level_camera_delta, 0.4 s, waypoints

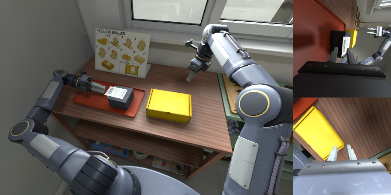R 232 407 506, -10 99 10, 70 0 72, 30. L -257 509 521, 93 37 -6, 36 -93 -11, 29. Base. Head 18 48. Camera 597, 0 74 67, 100 0 0

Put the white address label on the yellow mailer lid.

R500500500 L532500498 B500500500 E499500
